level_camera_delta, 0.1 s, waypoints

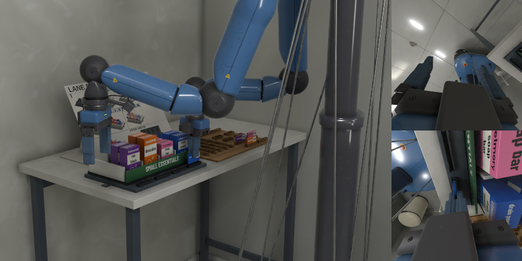R -4 590 1981, -2 100 2, -78 -3 63, 4. L -257 465 1549, 0 100 0, 26 0 97, 94. Base. Camera 640, 0 25 97, 100 0 0

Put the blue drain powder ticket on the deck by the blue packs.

R500514500500500500496 L501499500 B500501500
